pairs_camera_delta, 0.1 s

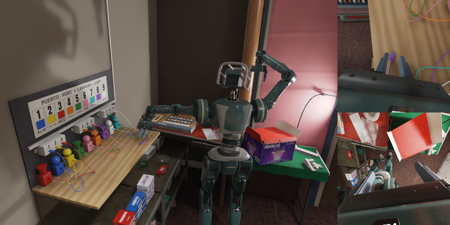R 731 -267 1891, 0 94 35, 100 -1 3, 110. L -204 175 1705, -34 93 -15, -81 -21 55, 30. Base. Camera 827, 0 -94 -35

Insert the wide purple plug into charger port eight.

L: position x=-2 y=+26 z=+7 rotation rx=-0.7 ry=+1.6 rz=+1.3 | base forward=+0 left=+0 turn_left=+0.0
